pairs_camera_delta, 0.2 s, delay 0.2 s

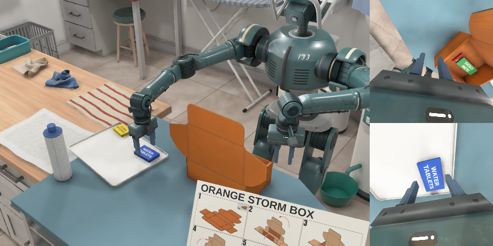R -155 93 1742, 5 83 55, 67 -43 60, 68. L 321 119 1447, 3 83 56, -97 -10 20, 32. Base. Camera 1086, -4 -83 -55

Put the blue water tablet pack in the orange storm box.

R: position x=+3 y=+24 z=+19 rotation rx=+0.0 ry=+0.1 rz=+0.0 | L: position x=+0 y=+0 z=+0 | base forward=+0 left=+0 turn_left=+0.0
